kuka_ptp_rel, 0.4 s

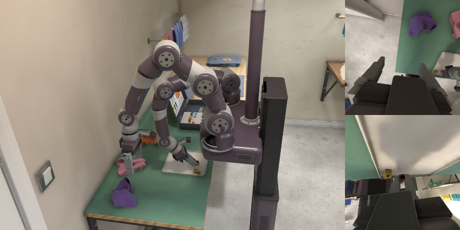R joints -26 74 18 91 4 39 0, 223 -99 45, -61 -26 -75, 38 -92 0, 16. L joints 14 19 19 113 0 29 -14, 391 269 291, 0 0 -100, 0 -100 0, 94. Torso joints 908. Base. Camera -45 1204 1040, 24 -85 -47, -97 -24 -6

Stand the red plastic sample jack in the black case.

R: PTP_REL {A1 8.88, A2 -14.53, A3 3.89, A4 13.91, A5 1.24, A6 -10.21, A7 -1.40}
R: GRIP(10.2)
L: PTP_REL {A1 -0.05, A2 0.08, A3 -0.03, A4 -0.10, A5 -0.02, A6 0.07, A7 0.08}
